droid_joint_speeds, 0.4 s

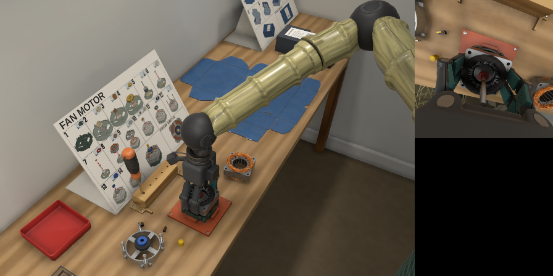R joints 97 58 62 116 -95 -69 -121, 641 -284 61, -1 1 -100, -2 -100 -1, 80. Torso joints 698. Camera 277 323 921, 36 -64 -68, -87 -50 0

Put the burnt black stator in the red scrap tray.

[0.15, 0.04, 0.03, 0.05, 0.13, -0.12, -0.03, 0.46, -0.004]
